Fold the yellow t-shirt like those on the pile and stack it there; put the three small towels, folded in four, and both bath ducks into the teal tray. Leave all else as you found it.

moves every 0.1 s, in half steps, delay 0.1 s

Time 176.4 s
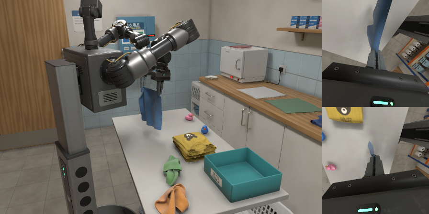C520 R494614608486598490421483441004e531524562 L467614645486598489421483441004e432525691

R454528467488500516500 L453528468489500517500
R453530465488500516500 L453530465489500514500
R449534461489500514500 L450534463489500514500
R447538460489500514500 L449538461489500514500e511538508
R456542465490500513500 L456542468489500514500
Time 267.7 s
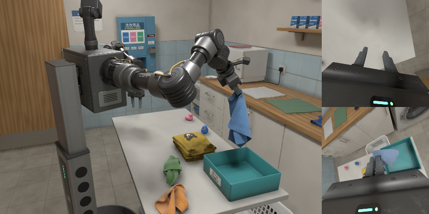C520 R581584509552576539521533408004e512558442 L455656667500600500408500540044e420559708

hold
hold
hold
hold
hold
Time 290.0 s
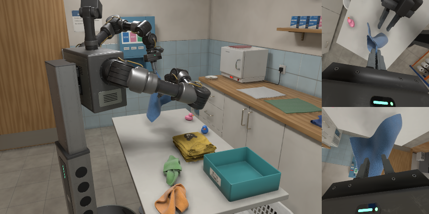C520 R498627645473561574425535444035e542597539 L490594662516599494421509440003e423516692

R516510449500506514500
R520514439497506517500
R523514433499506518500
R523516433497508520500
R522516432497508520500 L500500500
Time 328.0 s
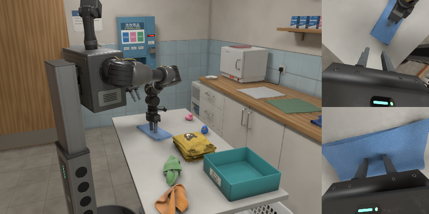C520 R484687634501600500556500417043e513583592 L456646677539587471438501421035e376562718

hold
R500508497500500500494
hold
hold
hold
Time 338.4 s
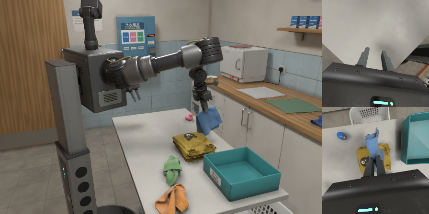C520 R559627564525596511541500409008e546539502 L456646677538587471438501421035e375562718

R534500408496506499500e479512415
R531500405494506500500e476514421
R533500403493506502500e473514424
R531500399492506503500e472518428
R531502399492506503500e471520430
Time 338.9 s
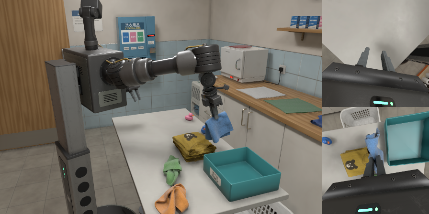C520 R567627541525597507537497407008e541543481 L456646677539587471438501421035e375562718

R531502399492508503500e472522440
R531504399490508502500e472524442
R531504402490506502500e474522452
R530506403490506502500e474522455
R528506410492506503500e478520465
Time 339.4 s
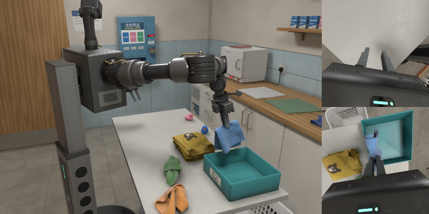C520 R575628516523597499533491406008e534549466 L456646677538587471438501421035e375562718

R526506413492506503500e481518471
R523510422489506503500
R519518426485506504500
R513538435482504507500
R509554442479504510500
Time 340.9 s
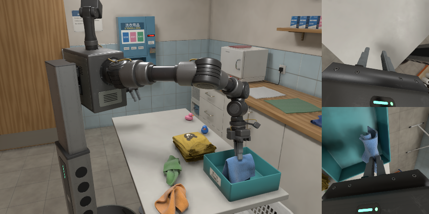C520 R581653487501595468530469410008e540555476 L456646677538588471438501421035e375562718

hold
hold
hold
hold
hold
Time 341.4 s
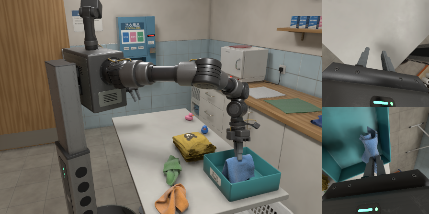C520 R581653487502595468530469410008e541556476 L456646677538587471438501421035e375562718

hold
hold
hold
R503498494
R506498491
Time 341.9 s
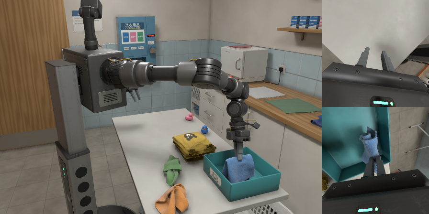C520 R581653487502595468530469410008e541556476 L456646677538587471438501421035e375562718

R508500486
R510502481
R512504473e497514492
R515504470e497514492
R515506467e497516492
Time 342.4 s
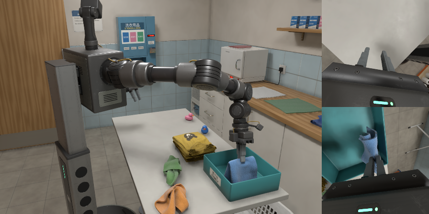C520 R584653482501595468530469410008e540556475 L456646677538587471438501421035e375562718

R514510466
R509514470
R507520479497500500500
R501526496496500499500e506520508
R499530510494500497500e507524513
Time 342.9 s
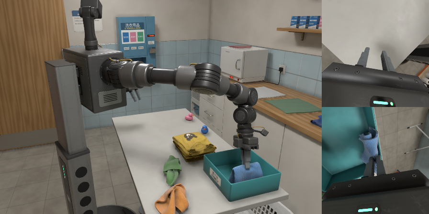C520 R586657476501595468530469410008e540560474 L456646677539587471438501421035e375562718

R495526520494498497500e507518515
R492522526494498497500
R491514530496500496500
R491512533496500496500
R491508535
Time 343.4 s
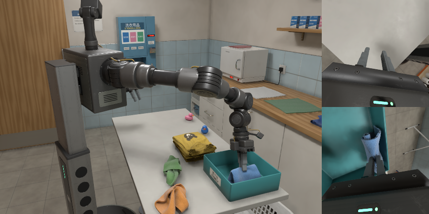C520 R585662480503593464530465411008e542563477 L456646677538587471438501421035e375562718

R489508534497498497500
R491508535
R489508534
R489506534
R489504534501500499500
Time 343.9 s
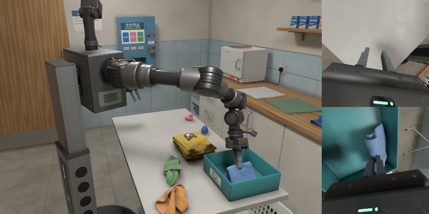C520 R582664489505592462529462412008e544564482 L456646677538587471438501421035e375562718

R492502531
R493502524
R495500520
R495500514
R497500509
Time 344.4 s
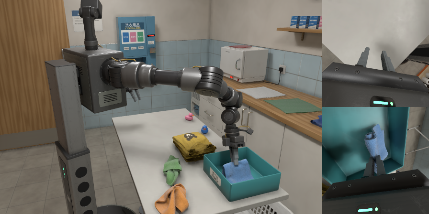C520 R581665496506593463529463412008e545565485 L456646677538587471438501421035e375562718

hold
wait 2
R497502506
R496506513501500499500
R493510524504500499500
R492514528506500500500
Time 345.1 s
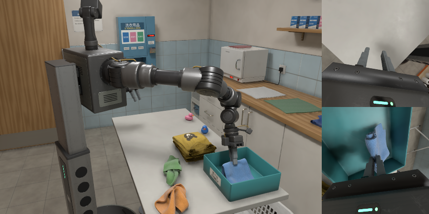C520 R580666498506593463529463412008e545565486 L456646677538587471438501421035e375562718

R491520533506500500500
R489524531506500500500
R489526531508500500500
R491528530511500500500
R490530527514498500500
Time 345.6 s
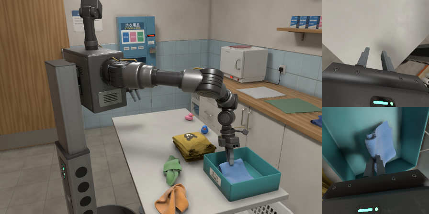C520 R578671505507595468529468410008e546568488 L456646677538587471438501421035e375562718

R492534526514498500500
R493532521516500501500
R493530518516500501500
R496526513514500503500
R496524510513500504500
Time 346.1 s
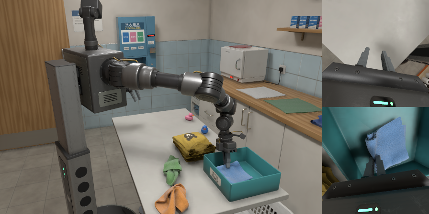C520 R576678511506598479529478407008e545571487 L456646677538587471438501421035e375562718

R499518507511500503500
R497514506509500503500
hold
hold
hold
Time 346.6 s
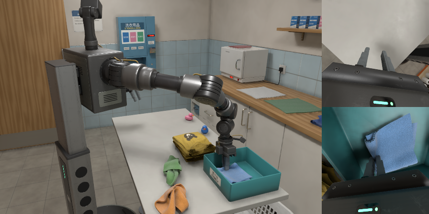C520 R576682512504599486530486406008e545574485 L456646677539587471438501421035e375562718

R500500503503500500510
R497500506504500501520
R496500510507500501500
R496498513509500503504
R495496514510500504500
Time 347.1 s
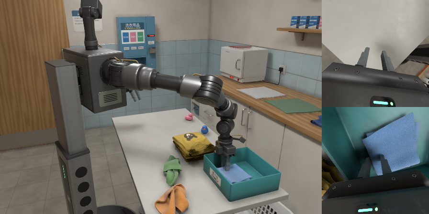C520 R575682514503599490530489405029e544574485 L456646677538587471438501421035e375562718

R495492514510500504500
R497486511511500503500
R497478509510500501500
R499474504507500501500
R500472500504500501503
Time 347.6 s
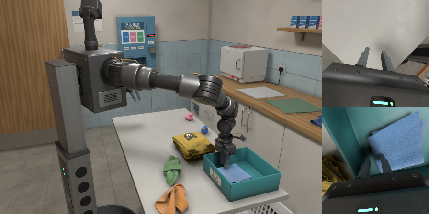C520 R574679517501600498530498405029e543572481 L456646677538587471438501421035e375562718

R501466496
R501456493501500501500
R504448487501500501500
R503446480
R502448475
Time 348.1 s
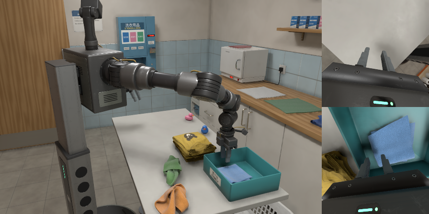C520 R575669515500600500530500405032e541568476 L456646678538587471438501421035e375562718

R502450466
R504454462500500500503
R502458460
R502470466
R502478475
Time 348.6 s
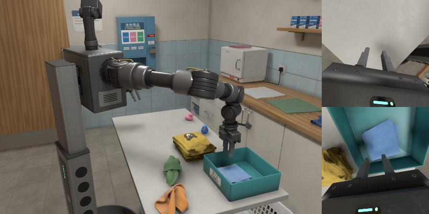C520 R575658507501600500530500405035e537564468 L456646677538587471438501421035e375562718

R501490487
R501496496
hold
hold
hold
R510504498500500500497
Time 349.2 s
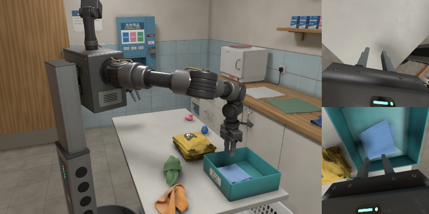C520 R576656504500600500530500405035e535563466 L456646677538587471438501421035e375562718

R521508498500500500494
R537514499
R550520501500500500496
R558528498
R562536496500500500496
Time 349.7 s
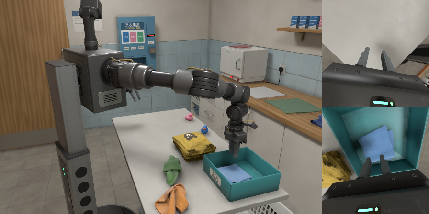C520 R582658504500600500530500405025e538564470 L456646677539587471438501421035e375562718

R561540498
R559542499499500499497
R558544498
R555548498499500499497
R552552498
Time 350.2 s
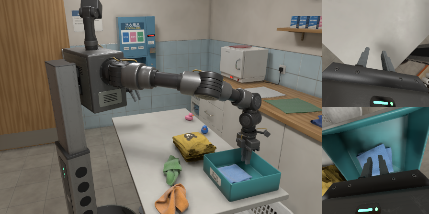C520 R596668503499600500530500405018e545570486 L456646677539587471438501421035e375562718

R544558498
R530558498
R513554498
R504544499
R499532499501500499500
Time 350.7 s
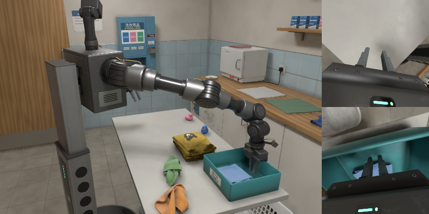C520 R605680503499600500530500405015e548585505 L456646678538588471438501421035e375562718

R496518499
R493508496
R490502493
R486500492
R484498490
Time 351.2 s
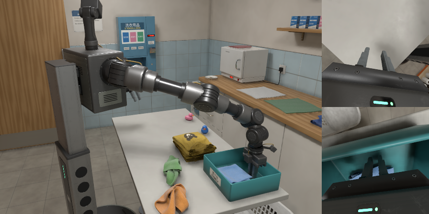C520 R604686502500600500530500405015e547588505 L456646677538587471438501421035e375562718

R481498490
R481500490
R483500492500500500497
R487500493500500500509
R491498494
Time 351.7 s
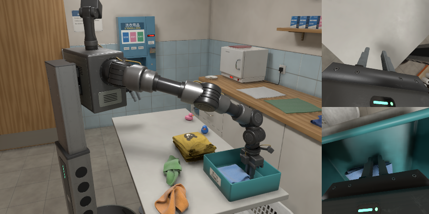C520 R600686500500600500530500405013e546584496 L456646677538587471438501421035e375562718

R500490500
R509480503500500500504
R509462503
R501448501500500500504
R492436500
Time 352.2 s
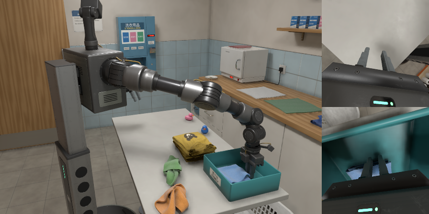C520 R600684500500600500530500405017e546581494 L456646677538587471438501421035e375562718

R483432500500500500503
R475432498
R467436496500500503504
R459444496
R456452496
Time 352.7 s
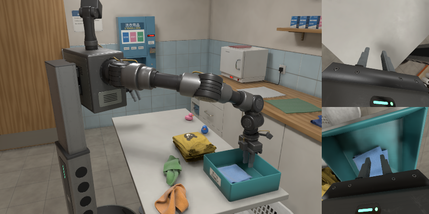C520 R597668500501600500530500405028e544570482 L456646677538587471438501421035e375562718

R462462496500500500500
R470474496
R484488499
hold
R499500501
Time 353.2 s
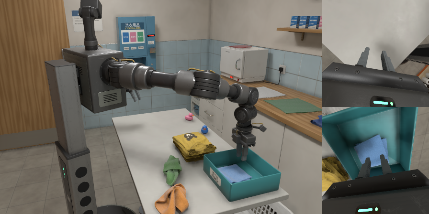C520 R588659499500600500530500405028e539565472 L456646677539587471438501421035e375562718

hold
hold
hold
R490494499
R479490499500500500503
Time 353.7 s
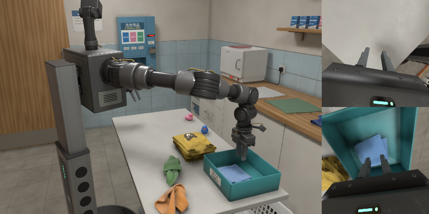C520 R588659499500600500530500405028e539565472 L456646677539587471438501421035e375562718

R465484499
R452480498
R436478497
R424478495
R415482496
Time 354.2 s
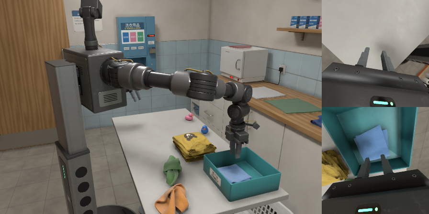C520 R581655499500600500530500405031e534564464 L456646677538587471438501421035e375562718

R411488497500500503503
R409496499500500506500
R407500499502500507500
R405504500502500510500
R405506500503500511500
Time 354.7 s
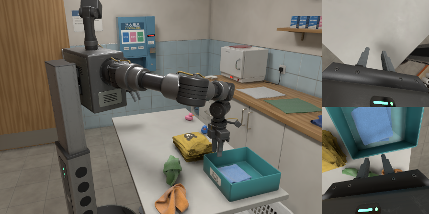C520 R558652498499600500530500405034e524565453 L456646677538587471438501421035e375562718

R407508501502500510500
R407510501502500510503
R407514501502500510500
R408516503502500510500
R411520503502500507500
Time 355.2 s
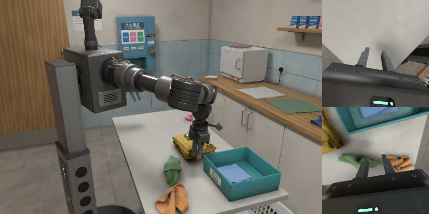C520 R535654498491600501530504405037e518566446 L456646677538587471438501421035e375562718

R415522504502500507500
R425522503502500507500
R439518502502500507500
R456514502
R467512502
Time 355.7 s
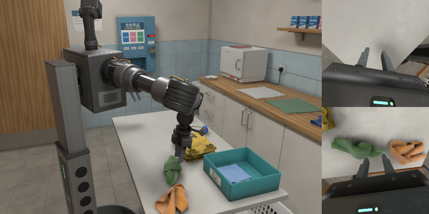C520 R516659499486599502530506405037e515567444 L456646677538587471438501421035e375562718

R483506500
R492502500
hold
R500500500
hold
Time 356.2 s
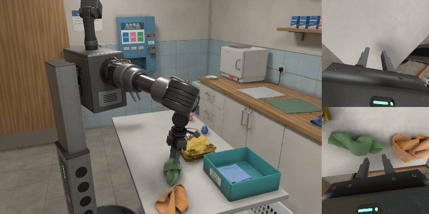C520 R512661499485599502530507405037e514567444 L456646677538587471438501421035e375562718

hold
R500500497500504500500
R498500493500508500500
R497500489499514499500
R497500486499518499500
R497500483497524497500
R497502477497528497500
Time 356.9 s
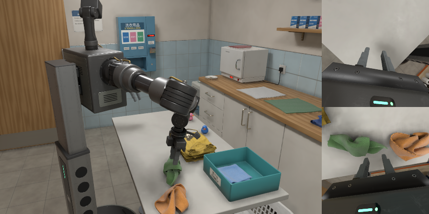C520 R511661498486599503522506403037e512567442 L456646677538587471438501421035e375562718

R494502475496532496500
R492504470496536496500
R491504472497538494500
R491504469497538494500
R490504470496538496500
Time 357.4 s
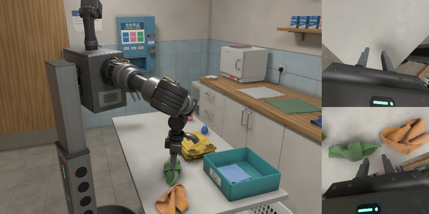C520 R510662491490599503495503400037e504565437 L456646677538587471438501421035e375562718

R490504470496538496500e459500479
R488504469496540496500
R488506469497540494500
R487506468496538496500
R485506469496538496500
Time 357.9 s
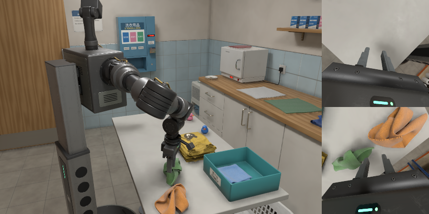C520 R507663484495600503463501407037e494564431 L456646677538587471438501421035e375562718

R485506469496538496500
R485508469497538494500
R485508469497538494500
R484508468499538496500e452498484
R483508469499538496500e452498487
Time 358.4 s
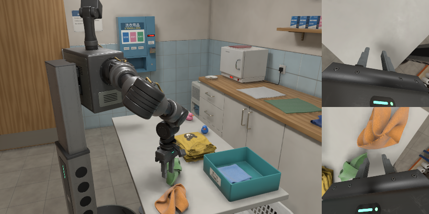C520 R504665477499600501435500424037e485562428 L456646677538587471438501421035e375562718

R483510469500540497500e447504485
R481512471500538497500e449502489
R481514471503538497500
R480516469501538496500
R478518468501540496500
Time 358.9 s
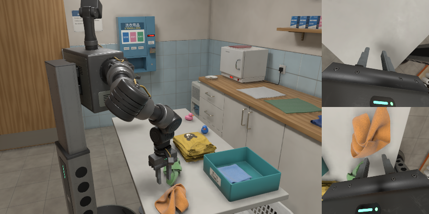C520 R499667469502600501414502448037e472563425 L456646677539587471438501421035e375562718

R477518469501540496500
R475520468503538497500
R477520469501534499500
R480518472501532499500
R483514478500528497500e455512498
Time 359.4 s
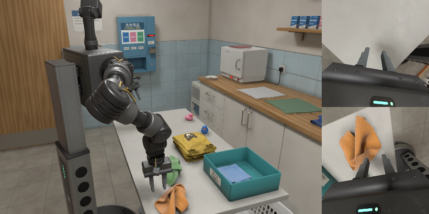C520 R494672462505600501403505476037e459564424 L456646677538587471438501421035e375562718

R484512482500522497500
R490508487500516497500
R493506490501512499500
R494504494
R497502497
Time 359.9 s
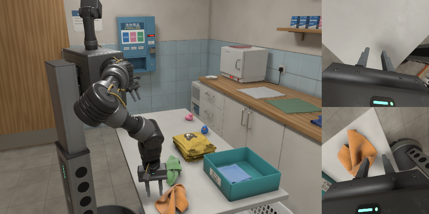C520 R491675457507600500400507496037e451566424 L456646677539587471438501421035e375562718

hold
hold
R501496499501504501500
R504490496504506504500
R508484494509508508500
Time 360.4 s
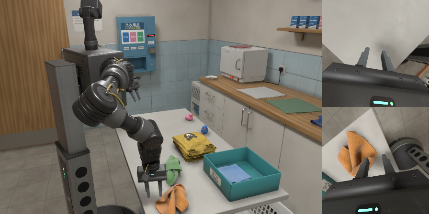C520 R490675457507600501400507498037e450565424 L456646677539587471438501421035e375562718

R511480494511510511500
R513478493514516514500
R515474490516518515497
R518474490519520518500
R520474491520522520500
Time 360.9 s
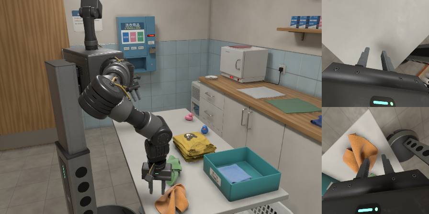C520 R493669455497599512401496510034e455560424 L456646677539587471438501421035e375562718

R521478495520522520500
R521482498520522520500
R520488503519522521500e534510502
R518492504517522522497
R520496505515520525500
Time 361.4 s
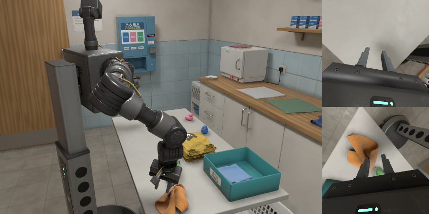C520 R498665454485594530406476526034e463558424 L456646677539587471438501421035e375562718

R520498505513518530500
R521502507513518530497
R520502508513518530500
R521504510512518528500
R523504511512516528500
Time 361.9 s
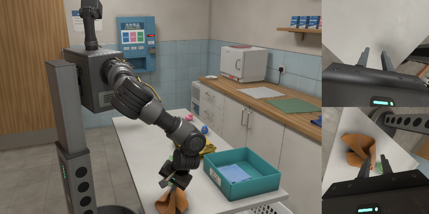C520 R503665456469584544420452536030e477561426 L456646677538587471438501421035e375562718

R523508511512516528500
R523510508510516527497
R520510508507514521500
R516510507507512518500
R511508505506508514500
